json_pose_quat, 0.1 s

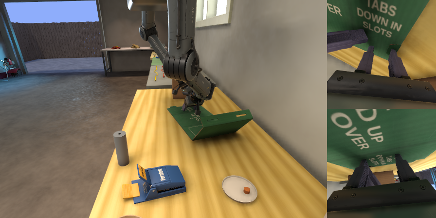R 228 168 21, -2 68 -73, -100 -3 0, 61. L 284 222 27, 44 -22 -87, -8 96 -28, 36. Base. Camera -129 -748 447, 19 89 -40, 98 -22 -3
{"right": {"position": [0.228, 0.168, 0.021], "rotation": [0.256, -0.668, 0.648, 0.263], "gripper": 0.061}, "left": {"position": [0.284, 0.222, 0.027], "rotation": [0.220, -0.069, 0.964, -0.129], "gripper": 0.036}, "base": [0.000, 0.000, 0.000]}

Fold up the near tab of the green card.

{"right": {"position": [0.225, 0.165, 0.009], "rotation": [0.248, -0.671, 0.649, 0.258]}, "left": {"position": [0.284, 0.225, 0.031], "rotation": [0.220, -0.068, 0.965, -0.123]}}
